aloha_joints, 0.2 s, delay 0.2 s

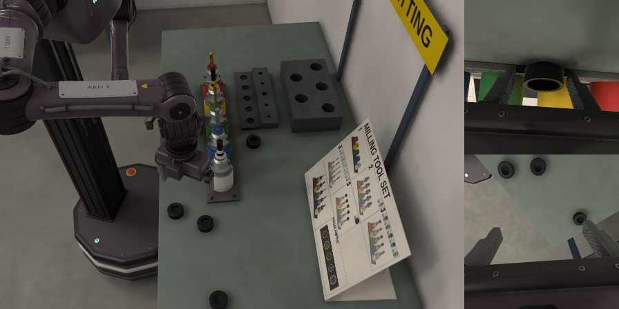R joints 96 66 -108 100 -78 1 45, 453 -359 311, -1 0 -100, 98 -20 -1, 110. L joints -10 6 -68 62 72 -20 40, 317 98 21, 77 29 -56, -35 94 0, 68. Torso joints 926. Base. Camera 718 -923 1174, -16 61 -78, 97 25 -1
[-0.176, 0.106, -1.190, 1.080, 1.253, -0.357, 0.706, 0.62, 1.683, 1.157, -1.881, 1.744, -1.366, 0.011, 0.784, 1.00, 0.926, 0.000, 0.000, 0.000]

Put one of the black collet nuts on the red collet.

[-0.170, 0.102, -1.185, 1.069, 1.244, -0.356, 0.711, 0.25, 1.683, 1.157, -1.881, 1.744, -1.366, 0.011, 0.784, 1.00, 0.926, 0.000, 0.000, 0.000]
